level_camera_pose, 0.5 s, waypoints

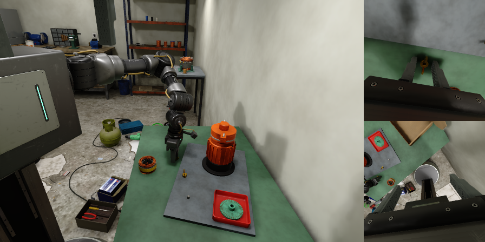R -119 18 217, 0 100 0, -39 0 -92, 110. L -11 577 748, 0 100 0, -27 0 -96, 34. Base. Camera 1372, 2 45 89, 100 -4 0
R470505304500600500461500408110 L497644437500600500473500404034 B500500500

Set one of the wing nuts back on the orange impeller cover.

R470504304 L497643437500600500473500404000
